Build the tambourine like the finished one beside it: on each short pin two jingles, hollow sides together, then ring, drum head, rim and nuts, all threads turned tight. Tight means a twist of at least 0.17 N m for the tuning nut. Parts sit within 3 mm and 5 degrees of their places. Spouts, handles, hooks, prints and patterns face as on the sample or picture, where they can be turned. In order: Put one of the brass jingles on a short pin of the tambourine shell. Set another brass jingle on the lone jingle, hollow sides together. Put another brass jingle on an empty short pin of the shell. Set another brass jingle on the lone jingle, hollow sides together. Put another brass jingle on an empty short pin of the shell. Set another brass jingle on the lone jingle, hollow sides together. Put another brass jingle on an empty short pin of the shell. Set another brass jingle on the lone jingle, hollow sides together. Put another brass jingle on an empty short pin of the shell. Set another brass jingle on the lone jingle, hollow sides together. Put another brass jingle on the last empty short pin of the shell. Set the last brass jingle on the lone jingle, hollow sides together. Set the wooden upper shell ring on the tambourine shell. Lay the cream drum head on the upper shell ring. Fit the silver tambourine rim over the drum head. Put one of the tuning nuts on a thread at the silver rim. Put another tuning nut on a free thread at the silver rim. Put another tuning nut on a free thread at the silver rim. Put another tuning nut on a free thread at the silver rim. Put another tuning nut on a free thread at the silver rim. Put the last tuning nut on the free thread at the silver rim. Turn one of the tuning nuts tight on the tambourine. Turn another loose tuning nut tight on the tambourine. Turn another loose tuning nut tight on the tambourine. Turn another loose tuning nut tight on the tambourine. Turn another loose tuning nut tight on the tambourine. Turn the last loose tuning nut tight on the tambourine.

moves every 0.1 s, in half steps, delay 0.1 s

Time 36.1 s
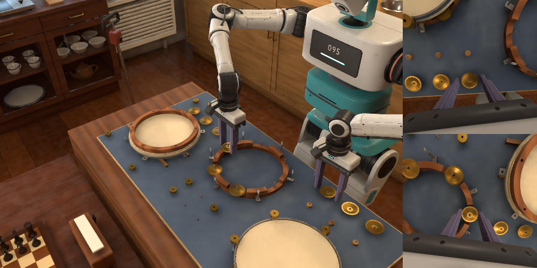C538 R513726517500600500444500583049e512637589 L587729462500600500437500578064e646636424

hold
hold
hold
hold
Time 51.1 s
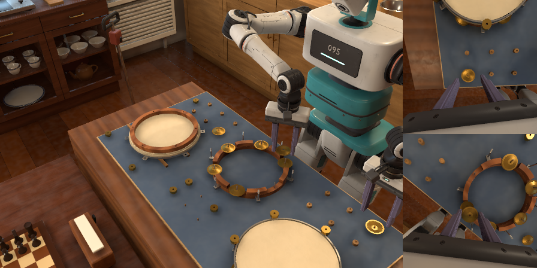C538 R558716496500600501407500536049e523632562 L611720428500600500436500577064e686648430

R503522497e501506496 L500520498498500500500
hold
hold
hold
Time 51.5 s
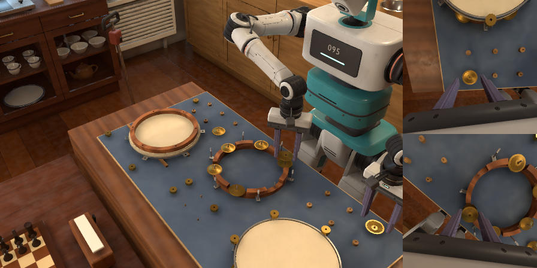C538 R559720495500600500406500535049e525633559 L611723427500600500436500577064e686648430

hold
R500506500 L498508500
R500514498 L498518500
R500518498 L500522500
R500518500 L500518500
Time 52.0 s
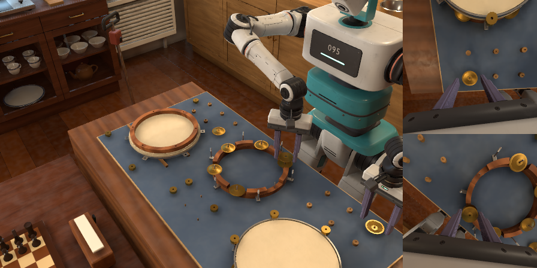C538 R559722495500600500406500535049e525634559 L611726427500600500436500577064e686648430

R500520500 L500516502
R500522500 L500514502
R500516500 L500508500
hold
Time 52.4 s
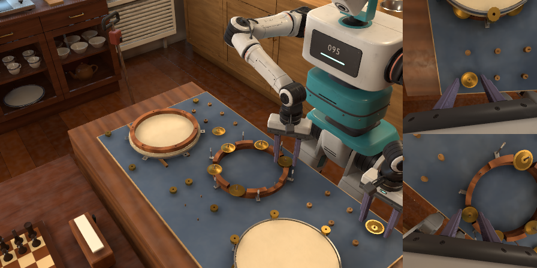C538 R559726495500600500407500536049e525636558 L611729428500600500436500577064e685649430

hold
R500498500500500500510 L500500500500500500479
R498498500500500500509
hold
R500500500
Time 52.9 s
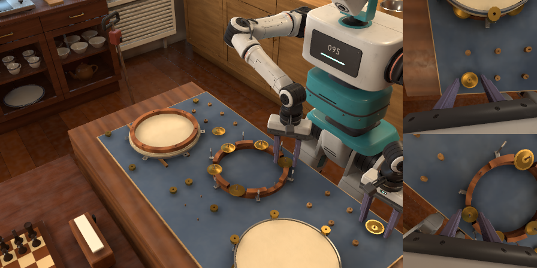C538 R559726495500600500407500535060e525637558 L611729427500600500436500577064e685649430

hold
hold
R500496500 L500496500
R500472500 L498472500
R495448505 L493446505
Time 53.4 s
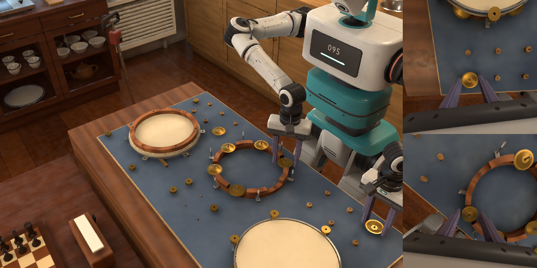C538 R559726495500600500407500535058e525636558 L611729427500600500436500577049e685649430

R474446525500508500500 L471434518500502500500
R452456547500518498506 L449438534e447462482
R434476563500526498500 L428460547500504498500
R426492571500528500500 L416484555
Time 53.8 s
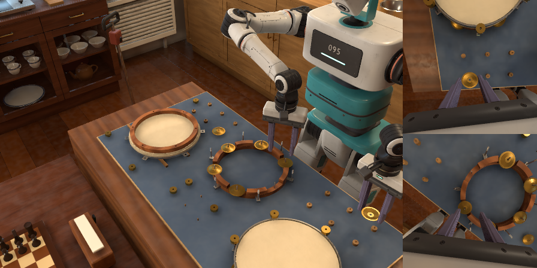C538 R554716500500600500409500541058e521631566 L605716431500600500437500578049e680645428

R424500573500528500500 L411500558502504500500
R426502571502528500500e476494587 L411502558
R426502573502528500500e485492583 L411500558502504502500
R424500573502528500500 L411500556500504502500e393472508
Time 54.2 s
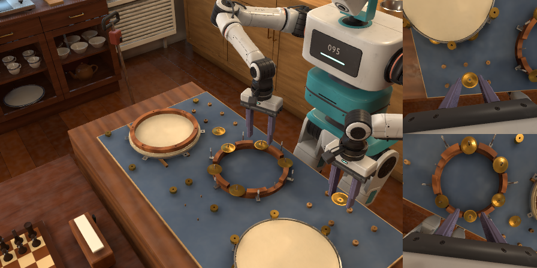C538 R538715515500600499420501560064e514629585 L586714443501600500439501579049e657636424

R424500573500528500500 L411500558e396476515
R426500573500528500500 L411500558500504502500e399482522
R426500573502528500500 L411500556
R427502569502528500500 L413500556502504500500
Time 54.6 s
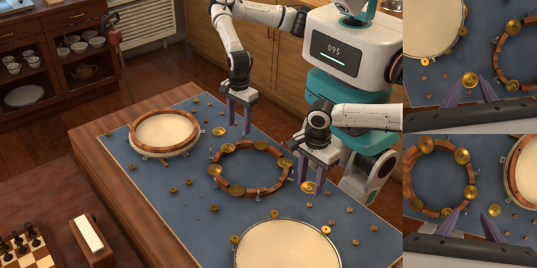C538 R521715531501600499434501576064e512630605 L567715456501600500441501581049e634631427

R435518561502524500500 L418504553
R448532550502518500500 L425512549500502502500
R469538530502512500500 L452524530500502502500
R488538509 L481530512
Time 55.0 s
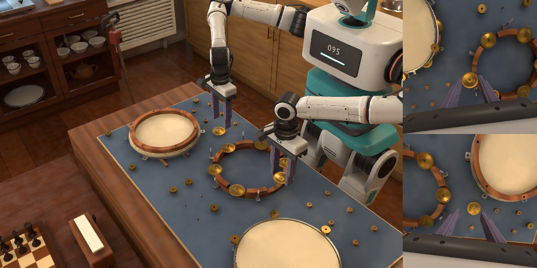C538 R507718545501600500449501586064e513634618 L549716467501600500443501582049e614631435

R500524500 L496522501
hold
hold
hold
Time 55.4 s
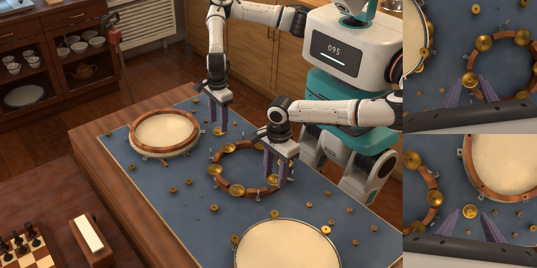C538 R506723546500600500451500587064e512636618 L546720469501600500444500583049e611634436

hold
R500510500 L502506498
R500520500 L504514499500500502500
R498524500 L502522498
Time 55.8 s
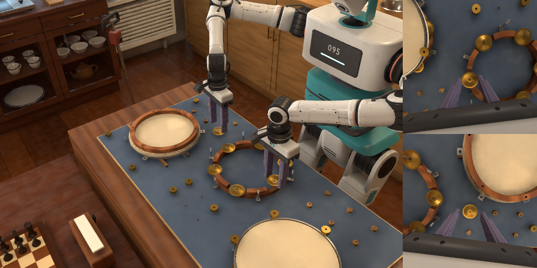C538 R506725546500600500451500587064e512636618 L547721469500600500444500583049e611634436

R498522500498500502500 L500524498e496506501
R500520502 L500526500e493506503
R500516502500500500500 L500526502
R500510500 L502518500
